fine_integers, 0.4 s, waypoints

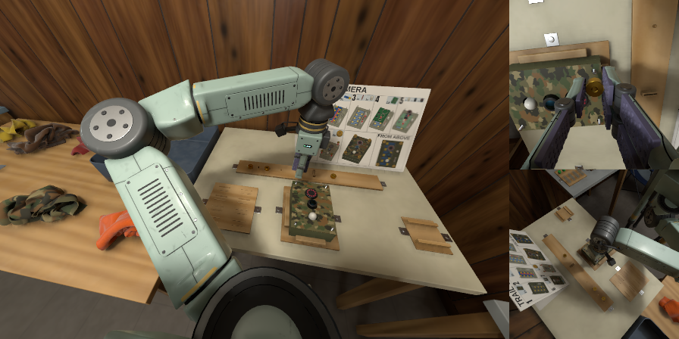R 606 -69 126, 0 0 -100, 99 -13 0, 18. Base. Camera 236 12 489, 69 10 -71, 15 -99 0
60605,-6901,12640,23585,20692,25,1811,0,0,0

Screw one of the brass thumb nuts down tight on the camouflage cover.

60601,-6865,10282,23580,20695,26,1257,-2,-2,-1
